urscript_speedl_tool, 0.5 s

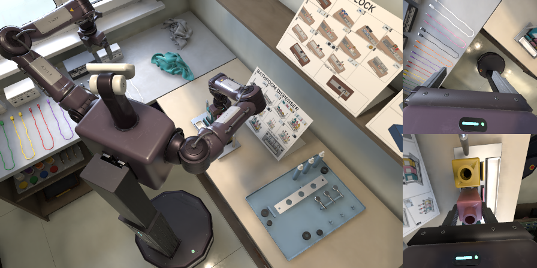R 21 1276 867, 0 100 0, -85 0 -52, 51. L -525 919 1008, 0 100 0, 90 0 -44, 110. Base. Camera 2190, -5 86 52, 100 6 0

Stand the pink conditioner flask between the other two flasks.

speedl(in_tool([0.001, 0.001, 0.022, 0.00, 0.00, 0.00]), a=5) # right
rq_move(160) # right
speedl(in_tool([0.000, 0.000, 0.000, 0.00, 0.00, 0.00]), a=5) # left
rq_move(0) # left
set_base([0.000, 0.000, 0.000])
